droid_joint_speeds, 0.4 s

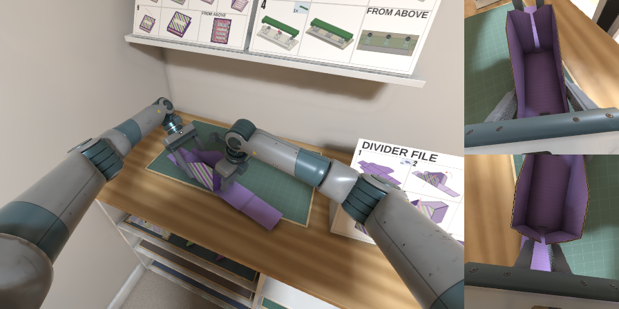R joints 64 4 -74 81 -121 86 11, 623 122 29, 10 18 -98, 87 -49 0, 28. L joints 64 26 -59 38 -80 99 -112, 690 242 27, -32 -59 -74, -87 49 0, 88. Torso joints 769. Base. Head 10 43. Camera 138 17 649, 71 13 -69, 18 -98 0

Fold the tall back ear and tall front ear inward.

[0.02, -0.06, -0.01, -0.10, -0.01, -0.02, -0.03, 0.86, 0.00, 0.00, 0.00, 0.00, 0.00, 0.00, 0.00, 0.35, 0.000, 0.000, 0.000, 0.000, 0.00, 0.00]
